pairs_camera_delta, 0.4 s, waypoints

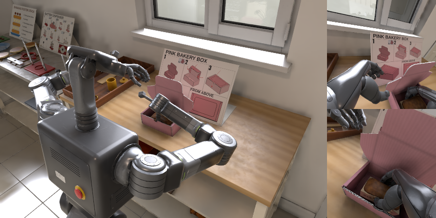R -11 48 1261, -19 67 71, 53 -54 65, 40, tips 15 20 124, 21 74 125, 4 75 125, -13 73 122, -27 74 109. L -103 -142 1303, 64 77 3, -60 53 -60, 48, tips 15 -15 124, 21 -78 125, 4 -78 125, -12 -78 122, -27 -81 109. Base. Camera 826, -6 -80 -60

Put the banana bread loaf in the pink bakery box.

R: position x=+0 y=-11 z=-8 rotation rx=+2.0 ry=+0.6 rz=-1.0 grip=-15 thumb thumb_x=+0 thumb_y=+3 thumb_z=+0 index index_x=+0 index_y=-4 index_z=-1 middle middle_x=+0 middle_y=-2 middle_z=-1 ring ring_x=+0 ring_y=-4 ring_z=-1 little little_x=+0 little_y=-3 little_z=+0 | L: position x=+0 y=+0 z=+0 thumb thumb_x=+0 thumb_y=+0 thumb_z=+0 index index_x=+0 index_y=+0 index_z=+0 middle middle_x=+0 middle_y=+0 middle_z=+0 ring ring_x=+0 ring_y=+0 ring_z=+0 little little_x=+0 little_y=+0 little_z=+0 | base forward=+0 left=+0 turn_left=+0.0
